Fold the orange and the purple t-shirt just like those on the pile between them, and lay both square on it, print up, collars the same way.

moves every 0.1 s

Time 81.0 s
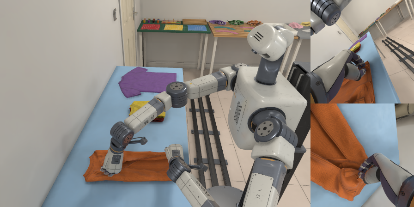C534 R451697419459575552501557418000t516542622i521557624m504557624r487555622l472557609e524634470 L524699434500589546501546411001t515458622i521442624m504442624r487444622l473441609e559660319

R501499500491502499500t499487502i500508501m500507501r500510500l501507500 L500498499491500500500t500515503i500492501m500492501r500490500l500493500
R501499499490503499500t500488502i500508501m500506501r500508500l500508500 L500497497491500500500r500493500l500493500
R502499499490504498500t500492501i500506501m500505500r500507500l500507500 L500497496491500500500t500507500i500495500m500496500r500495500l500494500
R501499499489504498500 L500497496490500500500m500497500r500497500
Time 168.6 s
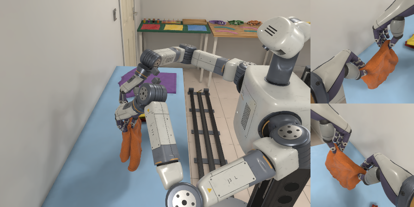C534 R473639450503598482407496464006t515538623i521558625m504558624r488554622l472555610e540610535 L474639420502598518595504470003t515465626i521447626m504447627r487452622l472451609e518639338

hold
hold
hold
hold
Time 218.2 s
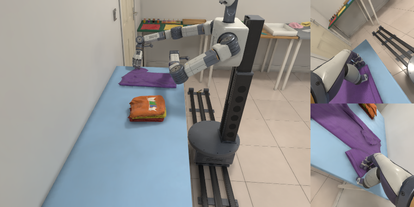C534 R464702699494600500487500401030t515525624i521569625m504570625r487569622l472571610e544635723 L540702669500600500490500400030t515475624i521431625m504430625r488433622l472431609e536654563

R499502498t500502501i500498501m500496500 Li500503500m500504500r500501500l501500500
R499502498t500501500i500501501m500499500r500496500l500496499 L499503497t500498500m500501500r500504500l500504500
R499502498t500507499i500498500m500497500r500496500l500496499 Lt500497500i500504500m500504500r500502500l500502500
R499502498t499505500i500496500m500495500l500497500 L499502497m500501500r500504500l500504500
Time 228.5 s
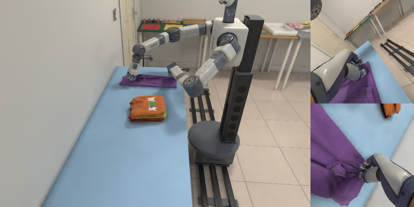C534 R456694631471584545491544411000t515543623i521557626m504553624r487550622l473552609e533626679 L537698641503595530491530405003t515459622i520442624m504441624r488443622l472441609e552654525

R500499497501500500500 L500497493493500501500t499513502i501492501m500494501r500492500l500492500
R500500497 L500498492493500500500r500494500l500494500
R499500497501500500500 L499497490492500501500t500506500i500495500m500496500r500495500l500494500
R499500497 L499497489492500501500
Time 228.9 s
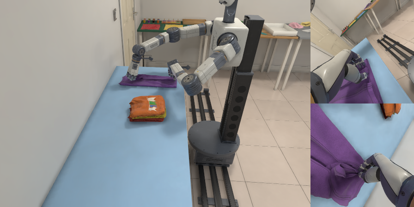C534 R456694630471584546491545411000t515543623i521557626m504553624r487550622l473552609e533626677 L537697638502598520490520403022t515472624i521434625m504435625r488434622l472432609e550651525

R500501497501500500500 L499497488492500501500t500504500i500496500m500496500r500496500l500496500
R500502497 L499496488493500500500
R500502497 L499493488493500500500t500503500i500497500m500497500r500497500l500497500
R499502498 L499489489494500500500
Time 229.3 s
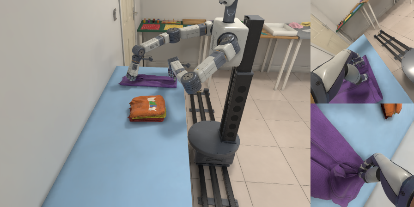C534 R456694629471583547491546412000t515543623i521557626m504553624r487550622l473552609e534626675 L537696633501599511490511401029t515475624i521431625m504431625r488431622l472428609e549647524

R499502498 L499485490495500501500t500502500i500498500m500498500r500498500l500498500e495485497
R500501498501499500500 L500482492496500501500
R500500499 L500482493497500500500
L500488496
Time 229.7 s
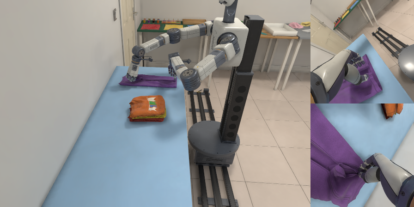C534 R456695628470583547492547412000t515543623i521557626m504553624r487550622l473552609e534626673 L537690629500600504490504401033t515477624i521429625m504429625r488428622l472426609e547642522

hold
hold
hold
R500499500501501500500
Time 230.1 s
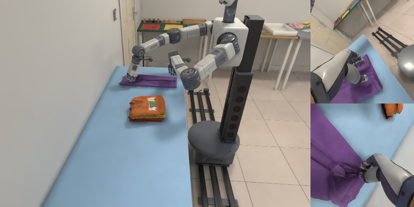C534 R456695628470583547492547412000t515543623i521557626m504553624r487550622l473552609e534626673 L537688628500600504490504401034t515477624i521428625m504429625r488428622l472426609e547641522

R500499499502501500500
R500498499502500500500t501507498i499493498m501499500r500502500l499502500
R501498498502499500500t500497500i500499499m500504501r500507500l499507500
R501497497502500500500t500491501i500503499m500507501r500507500l500507500
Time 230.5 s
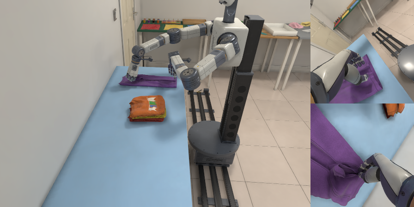C534 R456694628470582549491549413000t515542623i521556626m504554625r487552622l472554609e534626671 L537688628500600504490504401034t515477624i521428625m504429625r488428622l472426609e547641522

R502497496502500500500t500491501i500504499r500508500l500506500
R502497495502500500500t500490501i500507500m500506500r500508500l501507500
R502498494i500506500m500505500r500507500l500507500
R502497494498500500500t500495500i500505500m500505500r500506500l500507500
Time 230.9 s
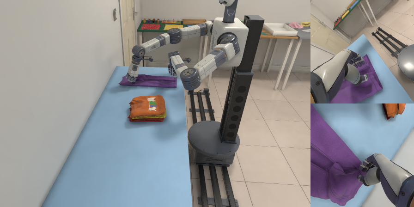C534 R457693626470581551491551415018t515531624i521563625m504563625r487563622l472564609e534625668 L537688628500600504490504401034t515477624i521428625m504429625r488428622l472426609e547641522

R502496494496500500500t500495500i500505500m500505500r500505500l500506500
R501495494494500500500r500504500
R502494493493500500500t500496500i500504500m500504500r500504500l500505500
R502491494492500501500l500503500
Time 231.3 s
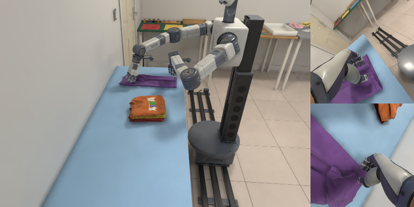C534 R457691623470584545491545411026t515526624i521568625m504568625r487568622l473570609e534625672 L537688628500600504490504401034t515477624i521428625m504429625r488428622l472426609e547641522

R503489494491500501500t500497500i500502500m500503500r500503500l500503500
R504486496490500501500
R505484496490500501500t500498500i500502500m500502500r500502500l500502500
R506482498490500501500e497493525
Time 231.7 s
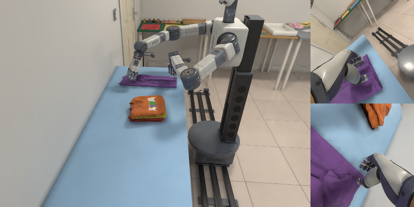C534 R459685620469589532491531405032t515523624i521571625m504571625r487571622l472573609e533623682 L537688628500600504490504401034t515477624i521428625m504429625r488428622l472426609e547641522

R506483499491500501500e500493526
R504489500494500500500
R502496500
hold
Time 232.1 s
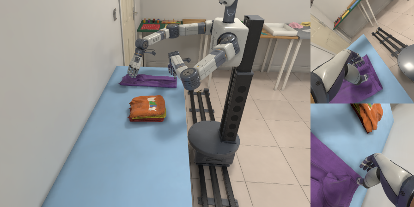C534 R461681620468591526491524403033t514523624i521571625m504571625r487572622l472574609e532622688 L537688628500600504490504401034t515477624i521428625m504429625r488428622l472426609e547641522

hold
hold
R501499502500501500500 L500500500500499500500
R503498504499503499500t501499500 L500499499500497500500
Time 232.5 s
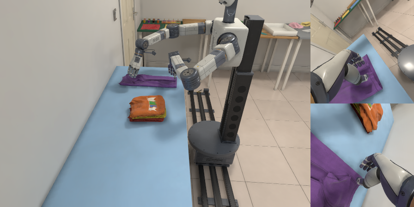C534 R461681620469591526490524403033t515523624i521571625m504571625r487572622l472574609e532622689 L537688628500600504491504400034t515477624i521428625m504429625r488428622l472426609e547641522

R506498507499504499500 L500498498500495500500
R509497508498505499500t500499500r500501500l500501500 L500498497500494500500
R512496510498507498500 L500498497500492499500
R514496512497509497500t500499500i500501500m500501500 L500498496500490499500
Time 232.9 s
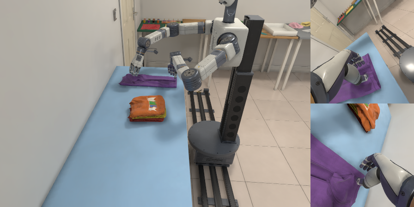C534 R465680623472593526483522404034t515522624i521571625m504571625r487572622l472574609e533620695 L536687627500600504499504400034t515477624i521428625m504429625r488428622l472426609e548641520

R516497514497510497500 L500498495501489499500
R518497514497510496500 L500498495501489499500t500501500m500499500r500499500l500499500
R519497513497510496500 L500498496500488499500
R519498512496511497500e505494523 L500498496500488499500
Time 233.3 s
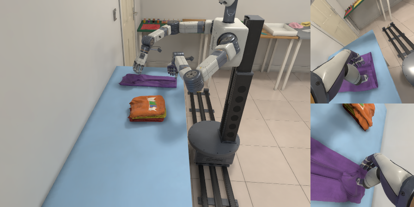C534 R473679629481595525469518407036t515521624i521572625m504572625r487573622l472574609e535619705 L536686625501600504518504402035t515478624i521428625m504428625r488427622l472426609e551641518

R519499512496511497500 L500499495501489499500
R520499513496511497500t500499500i500501500m500501500r500501500l500501500 L500499495501489500500i500499500
R522499513495512496500 L500499495501488500500
R523499513495512497500 L500500496501488499500t501501500
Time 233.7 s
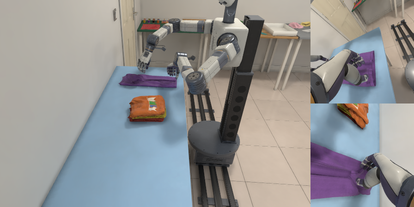C534 R482678634489597521454514412037t515521624i521573625m504573625r487573622l472575609e538618715 L536685623501600506534506406035t515478624i521428625m504428625r488427622l472425609e554643515

R524500513494513497500 L500501495500488499500
R527502514494514497500 L500501495500487499500m500499500r500499500l500499500
R529503514493514496500 L499500494501486499500e507502496
R531503515492515496500 L499501494502486498500t500501500i500499500e507501496
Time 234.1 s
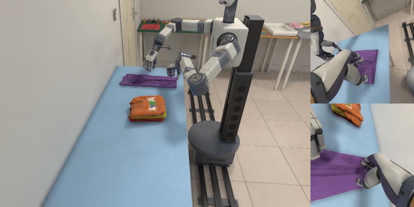C534 R492679639495599514441509420038t515521624i521573625m504573625r487574622l472575609e543619726 L536686621502600507549506413037t515479624i521428625m504427625r488427622l472425609e557645514

R532503514492516497500 L500502494502486498500
R532504514492515498500t500499500r500501500l500501500 L500502495501487499500
R532504513492515498500 L500501494501487499500
R531505512493515498500e518508521 L500501495501487499500
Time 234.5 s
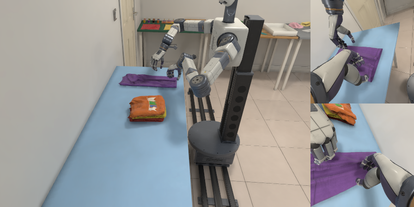C534 R507680645501600502423502436038t515520624i521573625m504573625r487574622l472576609e551623737 L536686618502599510567506426038t515480624i521427625m504427625r488426622l472425609e559646512

R530505510494514499500 L500502495501488499500
R528506508494513499500i500501500m500501500 L499502496501488499500m500499500r500499500l501499500
R526507506495512500500 L500503496501489500500
R525508505496512500500 L500504497501490500500l500499500
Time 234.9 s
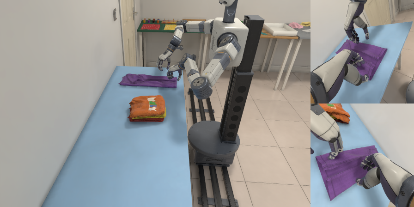C534 R518683648500600494413497452039t515520624i521574625m504574625r487574622l472576609e558627744 L536687617501599512578507438038t515480624i521427625m504426625r488426622l473424609e562649512

R524509504496512500500 L500505497501490500500
R524510503496512500500 L500506497502489500500t500501500i500499500
R524512503497512501500 L500508498502489500500
R524513503497512501500l500501500e508517501 L500509498501490500500
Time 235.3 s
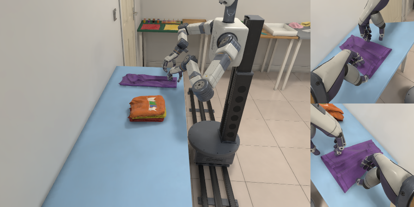C534 R528687649498599488405494468039t515520624i521574625m504574625r487574622l472576609e562635746 L536690616499599515587508451039t515480624i521426625m504426625r488426622l472424609e564653513

R522514502497511501500e507517499 L500509498501491500500
R520514502497509501500e508518498 L500509497501492500500
R518515501498508501500e506518497 L500510498500493500500
R514514501499507501500 L500510499500494500500
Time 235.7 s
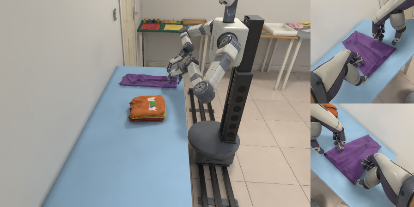C534 R536693650494599485402491481039t515520624i521574625m504574625r487574622l472577609e565642746 L536694615497599516592509461040t515480624i521426625m504426625r488426622l472424609e566657514

R510512500499504500500 L500510499500496500500
R506511500500502500500 L500509499500497500500
R504510500500501500500 L500508500
R503509500 L500507500
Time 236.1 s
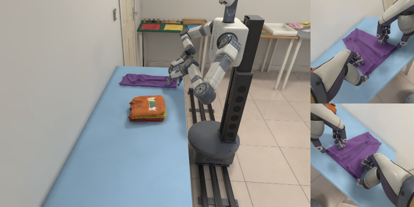C534 R539697650494599485402491484039t515520624i521574625m504574625r487574622l472577609e567646745 L536697615497599516593508465040t515480624i521426625m504426625r488426622l472424609e568660515

R501508500 L500507500
R501508500 L500507500
R501507500 L500506500
R500506500 L500506500
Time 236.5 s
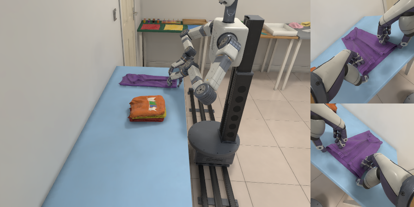C534 R539700650494599485402491484039t515520624i521574625m504574625r487574622l472577609e568648745 L536700615497599516593509464040t515480624i521426625m504426625r488426622l472424609e569661515

R500505500 L500505500
R500504500 L500504499
R500503500 L500503500
L500502500
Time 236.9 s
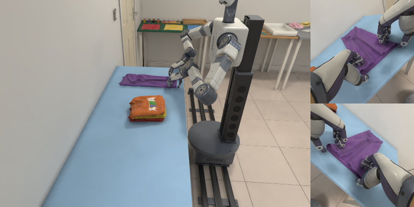C534 R539701650493599485402491484039t515520624i521574625m504574625r487574622l472577609e569648745 L536701615497599516593509464040t515480624i521426625m504426625r488426622l472424609e570661515

hold
R500502500t500499500
Rm501500500 Lt500500501
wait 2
R499502500t500502500i500499500r500495500l500494500 L499502500t500497500i499502500m500501500r500506500l500506500
R498502500500500500500t501507499i500497500m500498500 L498502501t501492499i499504500m500503500
R497502499500500501500t501512498i499495499m499497499 L497502501501500501500t501488497i500507499m500504499r500505500l500505500
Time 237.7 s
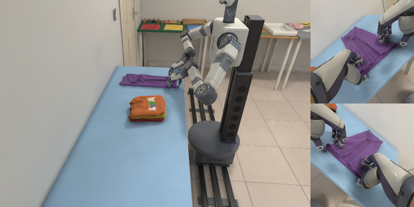C534 R539702650493599485402491484034t515524624i521572625m505573625r487570622l472572609e568648745 L536702615497599516593509464033t515476624i521428625m504428625r488431622l472429609e569661515

R496502499t501510499r500498500 L496502501t501489498m500504499r500503500l500503500
R498501499500500501500t500509498i500494499m500497500r500498500l500498500 L497501501501500501500t501490498i500506499m500505499r500503500l500503500
R498501500t500507498m500497500r500497500l500497500 L498501501500500501500t500493499i500505499r500503500
R498501500499500501500t500506499i500495500m500497501r500497500 L498501501500500502500t500494498i500505499m500504500r500503500l500503500
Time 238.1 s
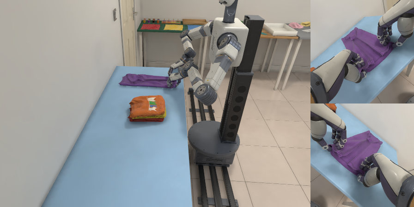C534 R538702649492598485402489484017t516535621i521566624m504569624r487567622l472569609e568649744 L534702615495598517593511464015t516464622i521436624m504433624r488434622l472432609e570661515

R497501500499500502500t500505499i500496500m500497500r500497500l500497500 L498501501t500495499i500504499m500503500r500503500l500503500
Rm500497501r500497500 L498500501501500501500i500503500m500503500r500503500l500504500
R498501500500500501500t500504499i500496499m500497500r500496500l500496500 L498500500501500501500
R498501500500500502500m500497500 L498501500501500502500t500498500i500503500m500503500r500503500l501503500
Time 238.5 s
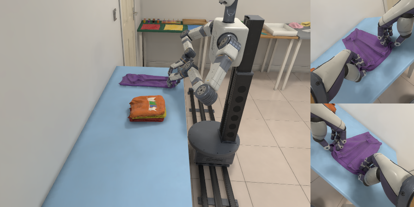C534 R537702649489598484402487484010t516539621i521562624m504565624r487563622l472565609e569649744 L533702616493598518593513464007t516460621i521439624m504436624r488438622l472436609e570662515

R498501500500500502500t500503500 L498501501501500502500t500497500
R498501500500500502500t500503500i500498500m500498500r500498500l501498500 L498500501501500502500i500503499m500502500r500503500l500502500e499498499
R497501500499500502500i500497500m500498500 L498500501501500502500t500497499m500502500l500502500
R497501500499500502500t500503499m500498500r500498500l500498500 L497500501500500502500t500497499i500503500m500502500r500502500l500502500
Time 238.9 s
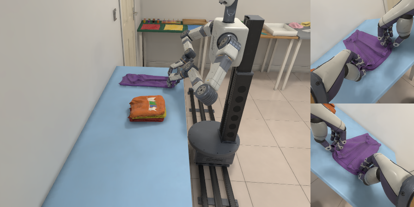C534 R536702649486598483403484484006t516540621i521560624m504562624r487561622l473563609e569650744 L533702616490598519592516465002t517458621i521441623m504440624r488441622l472439609e570661515

R497501500t500504499i500496499m500498500r500498500l500498500 Lm500502500r500502500l500502500
Rm500498500r500498500l500498500 L498500501
R498501499 Lt500496499i499503499m500502500r500502500l500502500
Rt500505498m500498500r500499500l500499500 L498500500
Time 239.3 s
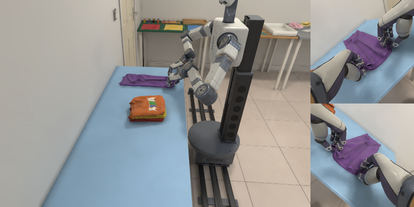C534 R535702649486597483403483485005t516540622i521559624m504560624r487559622l472561609e569650744 L532702616489598518592517465001t516458621i521442624m504442624r488443622l472441609e570662515

R499501500r500499500l500499500 Li500504499
L499501500t500495499m500501500r500501500l500501500
Ri500496499
Lm500502500r500501500l500501500
Lt500494498i499505499r500501500l500501500
Rt500505499 Lm500502500r500502500l500501500
Li500506499m500502500l500501500
R499500500r500499500l500499500 L500500500i500506498l500501500
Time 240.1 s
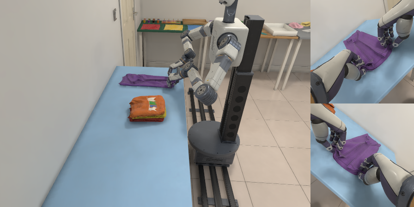C534 R535702649485597483403483485004t517541622i521559624m504560624r487558622l472560609e569650744 L532702616489598518592517465000t516458622i521443625m504443624r488446622l472443609e570662515

R499499500500500499500i499496499m500498500 L499499500500500499500t500493498m500503500l500501500
R499498500 L499497500r500501500l500501500
R498496500500500498500t500506498r500499500 L498496500500500498500i500506498l500501500
R498494500500500498500i500495499l500499500e494492500 L498494500500500498500t500492497i500507498r500501500l500502500
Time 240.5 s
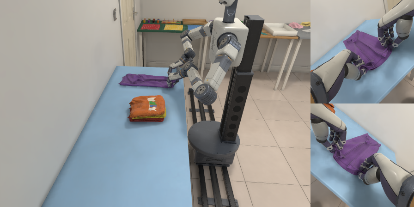C534 R535701649487598483403484485003t516541622i521559624m504559624r487557622l472559609e569649744 L531701616490598518592516465000t516457622i521443625m504444625r488447622l472444609e569661515

R497492500500500497500 L497492500500500497500m500502499r500501500
R497490500501500496500m500498500r500499500 L497490501499500496500
R497487500501500495500t500506498 L496488501498500495500m500503499r500501500
R497484501501500492500m500497499l500499500 L496484501497500493500i499507498
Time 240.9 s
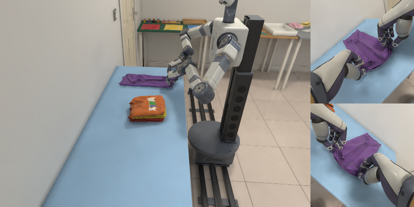C534 R534697649492598484402490485002t516541622i521558624m504559625r487556622l472558609e566645744 L530697616496598517593510465000t516457622i521443625m504445625r488448622l472446609e566659516

R496482501501500490500i500495499r500499500 L496481501497500491500
R495479501502500489500t500507498 L496479501496500489500i499508497
R496477500502500489500 L495478500496500489500t501491497r500501500l500501500
R496478500502500490500i499495498m500497499r500499500l500499500 L495478500496500490500
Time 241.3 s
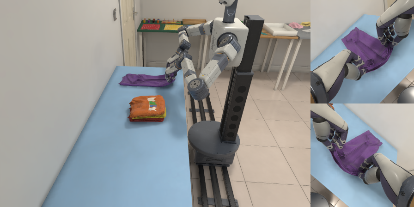C534 R533690649505599486401503485001t516542622i521558625m504558624r487555622l472557609e561638744 L529690617508599513593497464000t516457622i521443625m504446624r488448622l472446609e558655520

R496478501501500491500i499494498e490480498 L496478500497500492500e482485508
R496479501501500492500t501507497 L496479501497500493500
R496478501501500493500 L496478501497500493500
R495479500501500494500 L495479500498500494500
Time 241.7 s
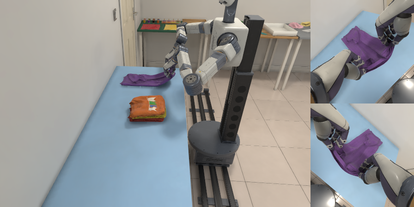C534 R531680650518597488403516485001t516542622i521558625m504558624r487554622l472556609e558631743 L528680616521598508592483465000t516457623i521443625m504446624r488449622l472447609e550649523

R494479500501499494500 L494479500498500495500
R494480500501499495500 L494481500498500496500
R493481501501500496500 L493480501499500496500
R491481502501500497500 L492481501499500497500
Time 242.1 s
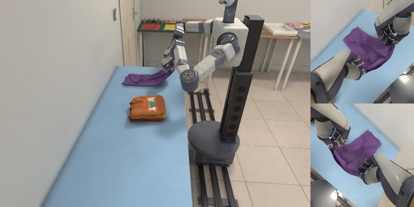C534 R529671650525596489404524484001t516542622i521557625m504558624r487554622l472556609e555626742 L526671617527596505591476465000t516457623i521443625m504446624r488449622l472447609e546645526

R490480502500500497500 L489480501499500497500
R488480501500500498500 L488481501
R487483501500500498500 L487483501499500498500
R486485501e496488497 L486485501
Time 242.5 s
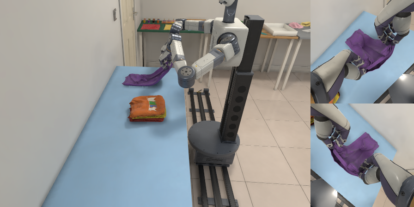C534 R525663651529595489405527485001t516542622i521557625m504558624r487554622l472556609e554622741 L521663617530595504590473466000t516457623i521443625m504446624r488449622l472447609e542641529

R485488502 L485487502
R483489502 L483489502
R482490502 L482490502
R480490502 L480491502
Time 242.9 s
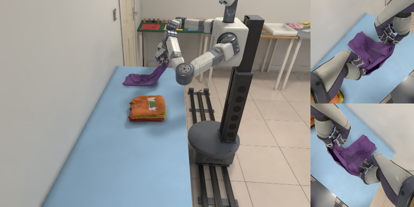C534 R518659651529595489405527484001t516542622i521557625m504558624r487554622l472556609e552618740 L514658618531595504590472466000t516457623i521443625m504446624r488449622l472447609e539638532

R479492502 L479493502
R479495502 L479495502
R479498502 L479497502
R480501502 L479501502
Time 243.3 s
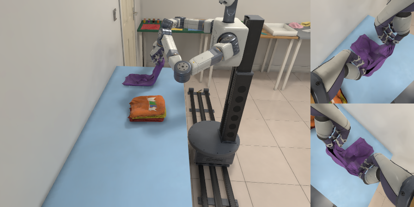C534 R509656652529595489405528484001t516542622i521557625m504558624r487554622l472556609e551617738 L506656619531595504590472466000t516457623i521443625m504446624r488449622l472447609e537636535

R480503502 L479503502
R479505502 L479504502
R479506503 L480505502
R479506503 L480507502
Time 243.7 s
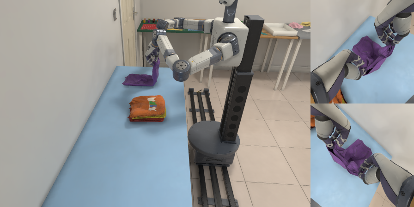C534 R502658653529595489405528484001t516542622i521557625m504558624r487554622l472556609e549619735 L498657619531595504590472466000t516457623i521443625m504446624r488449622l472447609e535636538

R480507502 L480507502
R481507501 L480507502
R482508502 L481508502
R482509502e496500494 L482510502e497498506
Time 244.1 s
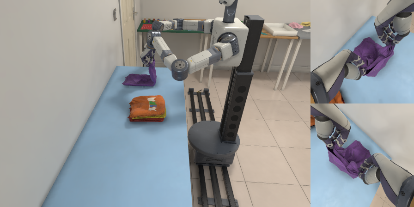C534 R493661654529595489405527485001t516542622i521557625m504558624r487554622l472556609e547620733 L489661620531595504590472466000t516457623i521443625m504446624r488449622l472447609e534636541

R482511502 L483511501
R483511502 L483511501
R485511501 L485511501
R488509501 L488510502
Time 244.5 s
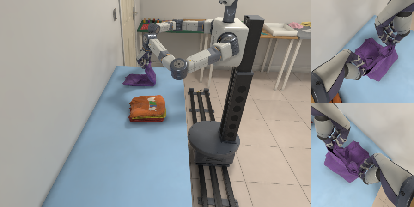C534 R486665655529595489405528484001t516542622i521557625m504558624r487554622l472556609e546621730 L482665621531595504590472466000t516457623i521443625m504446624r488449622l472447609e533636544

R490508501 L491508501
R493506501 L493506501
R495504501 L495504501
R497502500 L497502500
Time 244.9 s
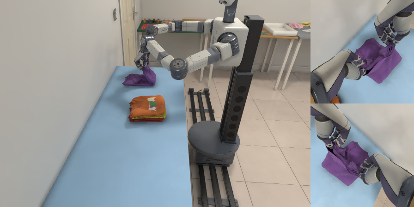C534 R482668655529595489405527484001t516542622i521557625m504558624r487554622l472556609e545622729 L479668621531595504590472466000t516457623i521443625m504446624r488449622l472447609e533637545

R499501500
hold
hold
L500500500
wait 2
R498501500 L499501500
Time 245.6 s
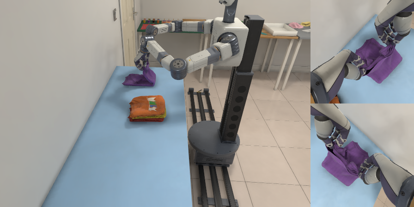C534 R482668655529595489405527485001t516542622i521557625m504558624r487554622l472556609e545622728 L478668621531595504590473466000t516457623i521443625m504446624r488449622l472447609e533637545

R496502500 L496502500
R493505501500501500500 L493505501
R490507502 L490507501
R487509502 L487509501500499500500
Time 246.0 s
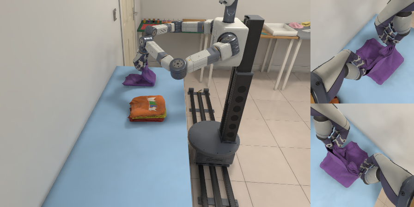C534 R479670656529595489405527485001t516542622i521557625m504558624r487554622l472556609e544623727 L476670622531595504590472466000t516457623i521443625m504446624r488449622l472447609e532637547

R484510502500501500500 L484510502
R483511502 L483511502
R483511502 L482511502
R483511502 L483511501
